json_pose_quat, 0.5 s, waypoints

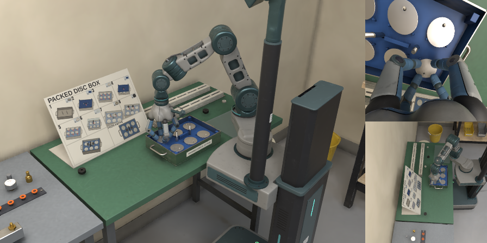R 416 156 59, -1 0 -100, 51 86 -1, 37, tips 0 -28 156, 28 0 156, 0 27 156, -27 0 156. Base. Camera -650 1221 1022, 57 -64 -51, -74 -67 0
{"arm": {"position": [0.416, 0.156, 0.059], "rotation": [0.007, -0.264, -0.965, 0.002], "gripper": 0.037, "thumb": [0.000, -0.028, 0.156], "index": [0.028, 0.000, 0.156], "middle": [0.000, 0.027, 0.156], "ring": [-0.027, 0.000, 0.156]}, "base": [0.000, 0.000, 0.000]}

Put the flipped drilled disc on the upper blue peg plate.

{"arm": {"gripper": 0.044, "thumb": [0.000, -0.032, 0.157], "index": [0.032, 0.000, 0.157], "middle": [0.000, 0.032, 0.157], "ring": [-0.032, 0.000, 0.157]}}
